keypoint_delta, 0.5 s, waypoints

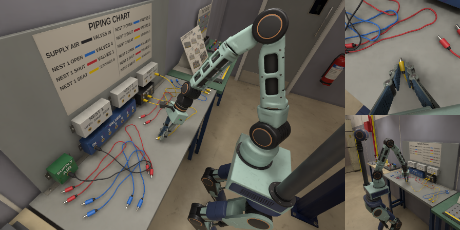R 2 671 580, -40 91 -14, -35 0 94, 14. Base. Camera 696, 5 67 74, 100 -8 0

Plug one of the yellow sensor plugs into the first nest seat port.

R503483501495500513505500488
